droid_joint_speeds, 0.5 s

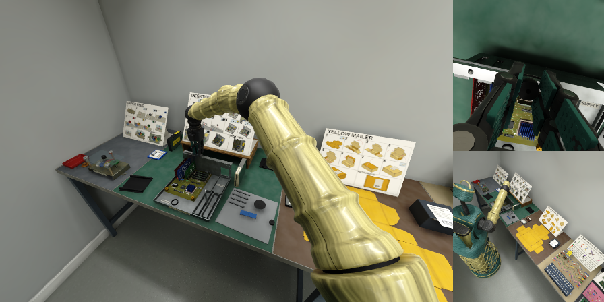R joints 113 -3 27 54 -26 -63 61, 964 10 159, 0 1 -100, -57 -82 0, 21. Torso joints 720. Base. Head -10 35. Camera 138 -16 726, 81 -14 -58, -17 -98 0

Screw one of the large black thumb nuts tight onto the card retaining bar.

[0.07, -0.19, -0.40, 0.01, 0.50, 0.09, 1.92, 1.00, 0.001, 0.000, 0.000, 0.000, 0.00, 0.00]
